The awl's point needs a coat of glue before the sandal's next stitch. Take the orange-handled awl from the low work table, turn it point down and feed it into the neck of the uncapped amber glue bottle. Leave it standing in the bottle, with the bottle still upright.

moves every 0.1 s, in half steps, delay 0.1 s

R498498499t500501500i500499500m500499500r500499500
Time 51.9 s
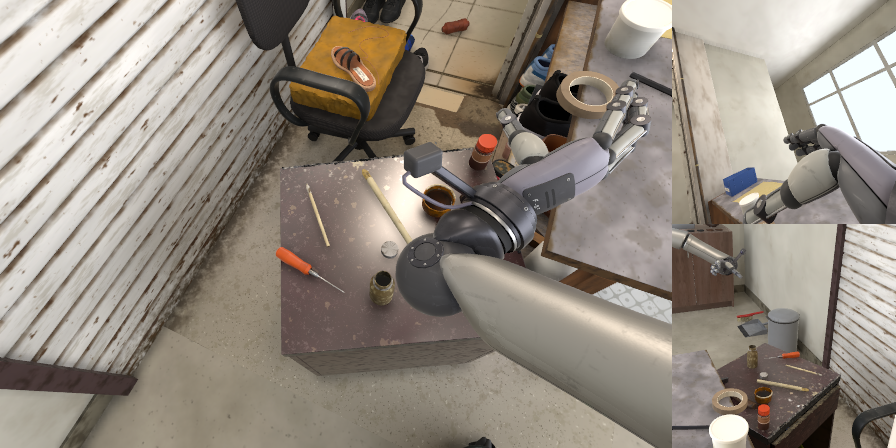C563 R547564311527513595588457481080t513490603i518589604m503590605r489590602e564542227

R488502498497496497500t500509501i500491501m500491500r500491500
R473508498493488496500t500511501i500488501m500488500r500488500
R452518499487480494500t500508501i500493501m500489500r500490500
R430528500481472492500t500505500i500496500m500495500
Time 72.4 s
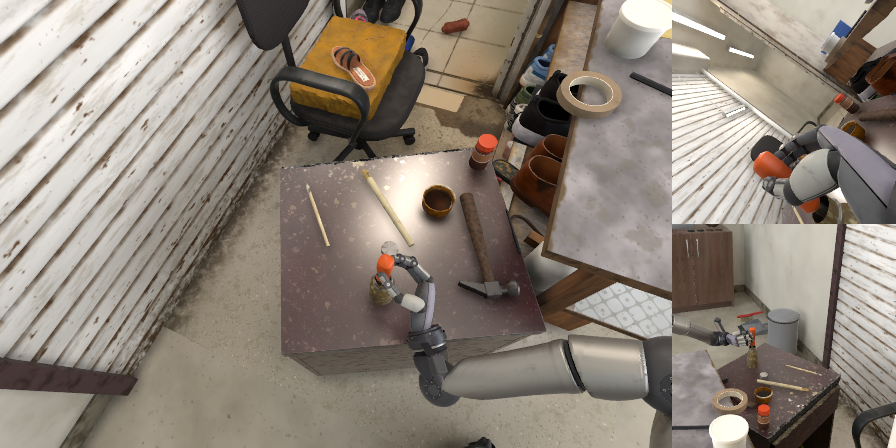C563 R511645300423469556559500581021t512522604i518555605m503556605r489554602e590619256

R500512500
R498508499
hold
hold
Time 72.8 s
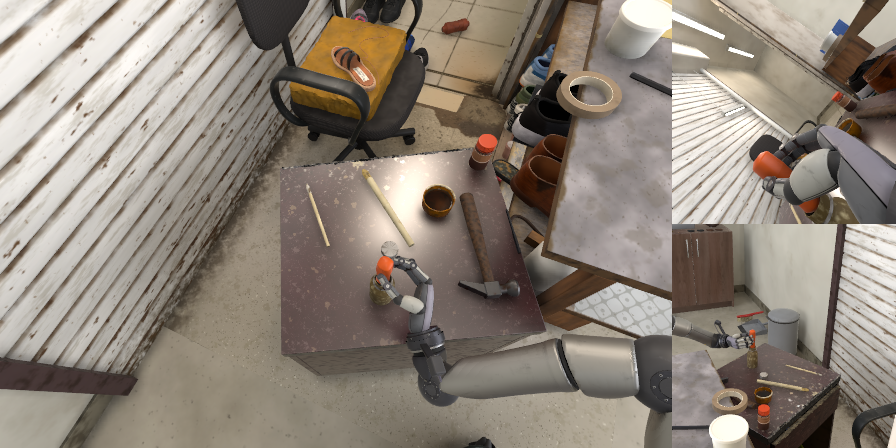C563 R511647300423469556559500581021t512522605i518555605m504556605r489554602e589620256

hold
Rt501511497i500495498m500497499r500498499
Rt499500500i500499500m500499500r500499500
Rt500498500i500501500m500502500r500502500
Rt499497500i500503500m500503500r500503500
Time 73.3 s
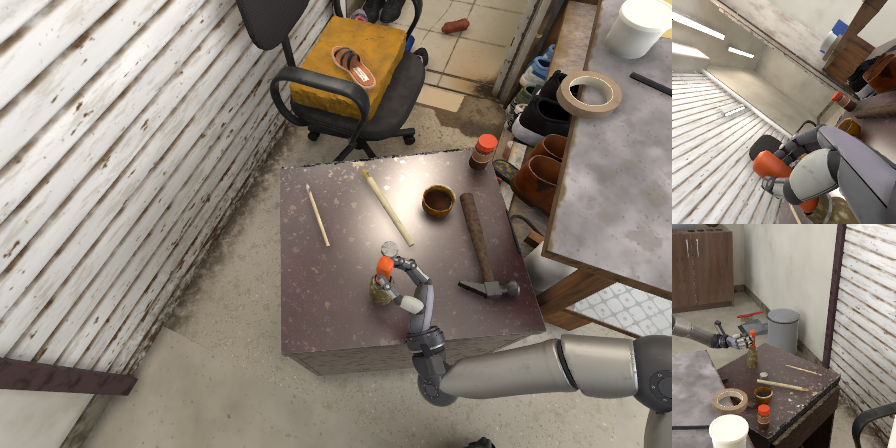C563 R511648300423469556559500581022t513521605i518556605m504556605r489555602e589620256

Rt500497500i500504500m500504500r500504500
Rt500493500i500508500m500508500r500509500
Rt500486500i500515500m500515500r501512501
Rt500485500i500516500m500516500r501517500
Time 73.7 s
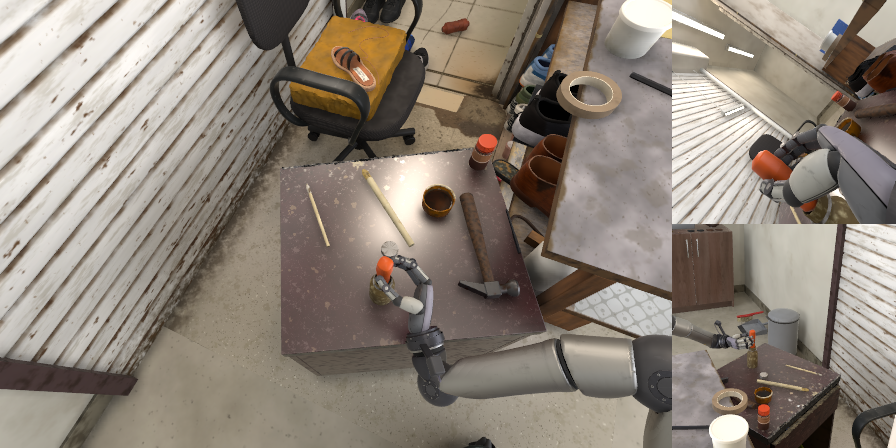C563 R511648300423470556559500581031t512517605i518560605m504561605r489559602e589620256

hold
Ri499506500r500508499
hold
hold
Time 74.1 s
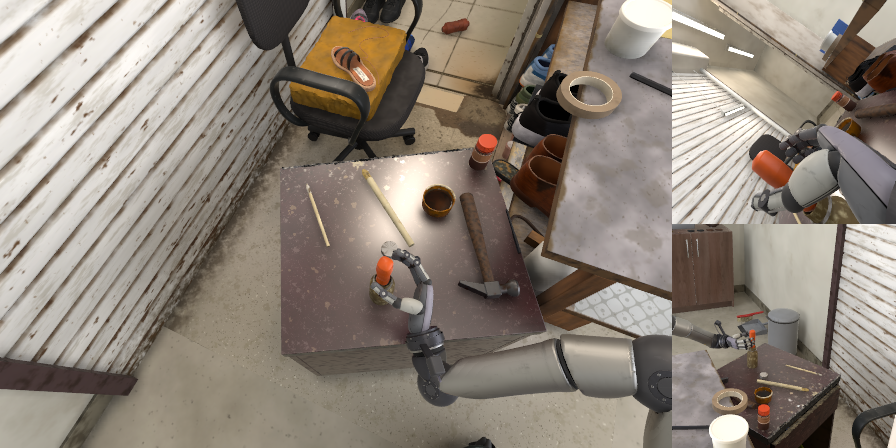C563 R511648300423469556559500581061t512503605i518576605m503576605r490576602e589620256

R507498495r500501500
R517498486
R536492472
R553482458
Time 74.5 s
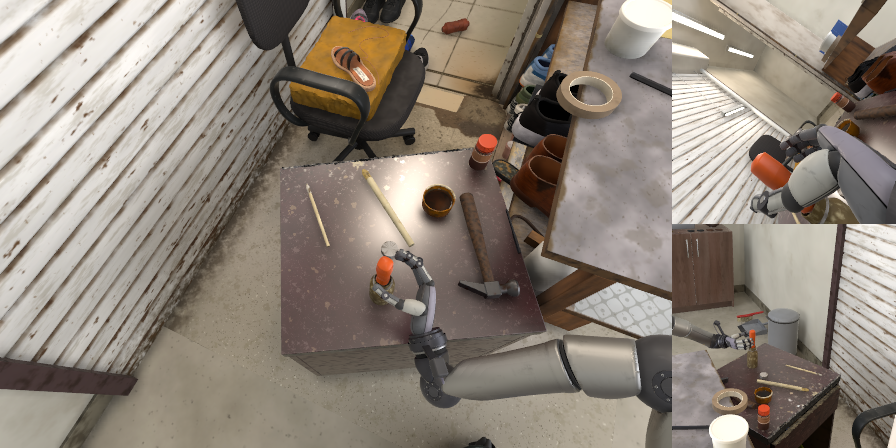C563 R512648299423469556559500581062t512502605i517577605m503576605r490577602e589620256

R566466451
R569448448
R561438454
R545436464
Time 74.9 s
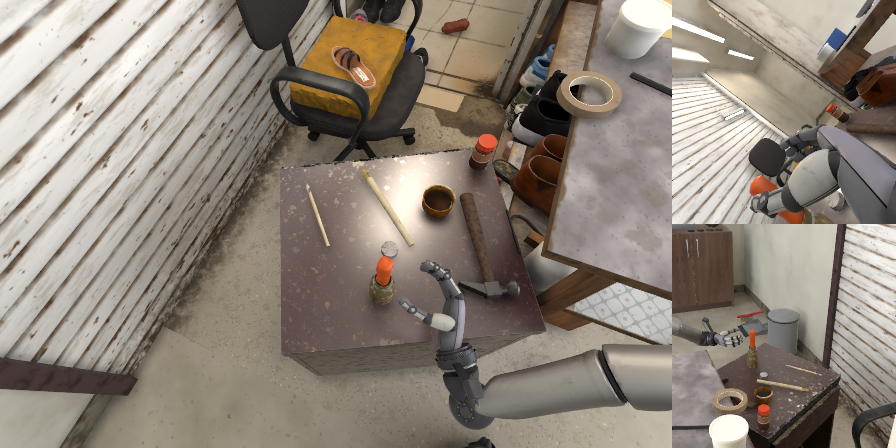C563 R523642291423470556559500581062t512502605i517577605m503576605r490577602e599615254

R526448478
hold
R502486494
R500496497
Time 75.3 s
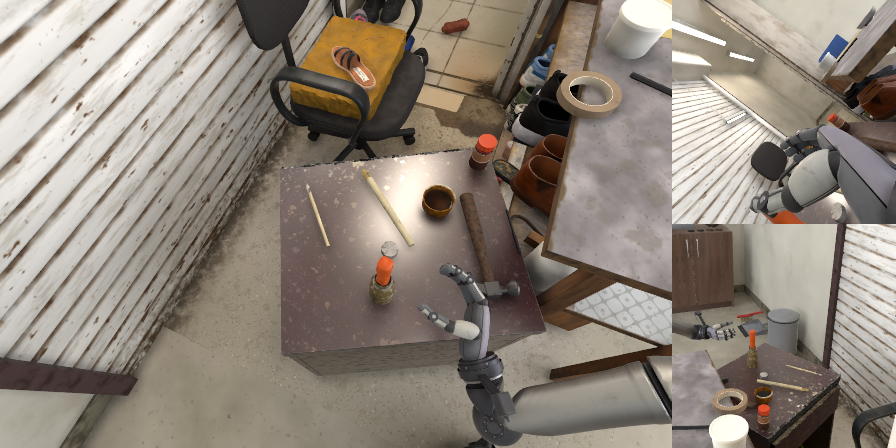C563 R528634288423470556559500581062t512502605i517577605m503576605r490577602e608610250

hold
hold
hold
hold
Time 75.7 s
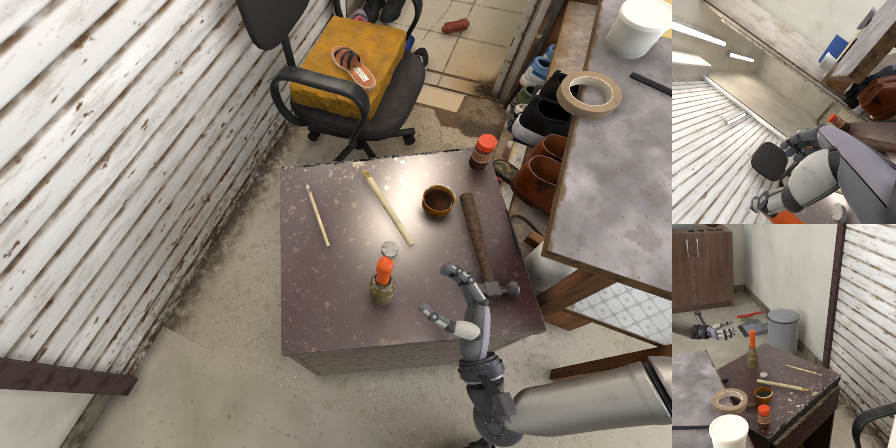C563 R528634288423469556559500581062t512502605i517577605m503576605r490577602e608610250

hold
hold
hold
hold
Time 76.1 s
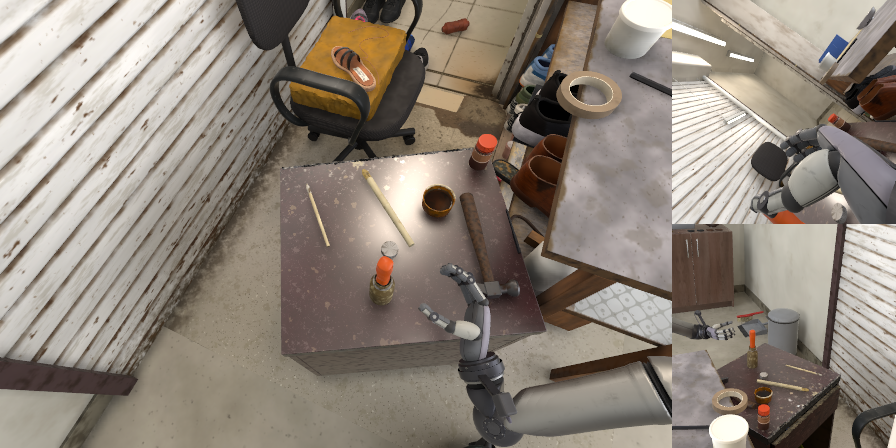C563 R528634288423469556559500581062t512502605i517577605m503576605r490577602e608610250

done
